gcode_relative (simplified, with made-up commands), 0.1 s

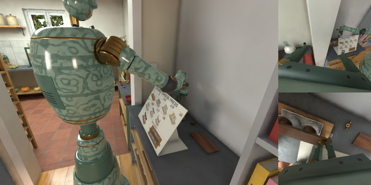R 507 -413 145, -1 0 -100, -13 -99 0, 16. L 464 301 571, 40 -80 -45, -91 -40 -10, 110. Base. Camera -392 -657 593, 77 51 -38, 55 -83 -1

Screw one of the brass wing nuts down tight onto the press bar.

T1 G91 G1 X0.1 Y0.0 Z0.0 A-0.3 B0.3 C-10.0 S0.0
